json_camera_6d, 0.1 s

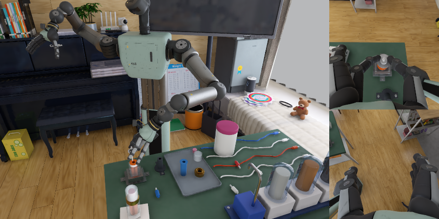R -668 -312 1187, -20 96 -21, -97 -22 -8, 126, tips 0 -75 145, 23 74 147, 0 74 147, -23 74 147. L -155 183 1016, -68 70 20, -22 -45 86, 13, tips 0 16 144, 23 -88 140, 0 -15 146, -23 -91 139. Base. Camera 838, -1 -87 -48
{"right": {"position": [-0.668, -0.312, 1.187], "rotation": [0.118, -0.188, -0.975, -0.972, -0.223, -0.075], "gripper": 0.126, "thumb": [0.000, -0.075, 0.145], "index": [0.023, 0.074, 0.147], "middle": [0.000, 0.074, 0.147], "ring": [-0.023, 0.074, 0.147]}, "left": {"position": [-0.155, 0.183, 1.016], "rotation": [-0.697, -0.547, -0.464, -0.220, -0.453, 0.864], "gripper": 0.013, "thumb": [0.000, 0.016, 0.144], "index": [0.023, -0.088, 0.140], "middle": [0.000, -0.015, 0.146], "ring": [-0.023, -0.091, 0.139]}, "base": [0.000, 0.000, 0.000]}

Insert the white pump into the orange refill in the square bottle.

{"right": {"position": [-0.668, -0.313, 1.187], "rotation": [0.119, -0.187, -0.975, -0.972, -0.223, -0.076], "gripper": 0.126, "thumb": [0.000, -0.075, 0.145], "index": [0.023, 0.074, 0.147], "middle": [0.000, 0.074, 0.147], "ring": [-0.023, 0.074, 0.147]}, "left": {"position": [-0.153, 0.191, 1.018], "rotation": [-0.718, -0.537, -0.443, -0.218, -0.431, 0.876], "gripper": 0.000, "thumb": [0.000, 0.013, 0.144], "index": [0.023, -0.088, 0.140], "middle": [0.000, -0.011, 0.145], "ring": [-0.023, -0.095, 0.136]}, "base": [0.000, 0.000, 0.000]}
